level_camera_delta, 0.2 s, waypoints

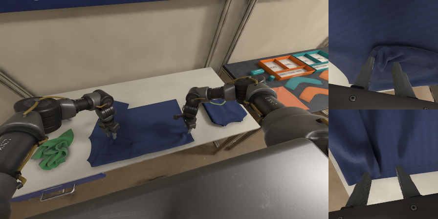R 158 743 370, 3 99 -11, -26 11 96, 46. L -339 721 307, -10 96 -28, 94 0 -35, 33. Base. Head -14 54. Camera 1602, 0 81 58, 100 0 0

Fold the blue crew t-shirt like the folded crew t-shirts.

R496497514509500503501 L500479508516507493500 B499500500
